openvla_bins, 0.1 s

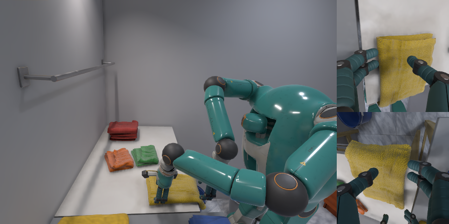R 140 314 760, -25 80 55, 10 59 -80, 51, tips 0 -34 145, 12 33 147, -12 33 147. L -38 309 732, -23 75 62, -8 -65 75, 50, tips 0 34 145, 12 -33 146, -12 -33 146. Base. Camera 1356, 6 -96 -29

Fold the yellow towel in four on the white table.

129 122 129 128 124 127 103 128 128 128 128 128 128 128 128 128 129 124 126 127 125 125 102 128 128 128 128 128 128 128 128 128 128 128 128
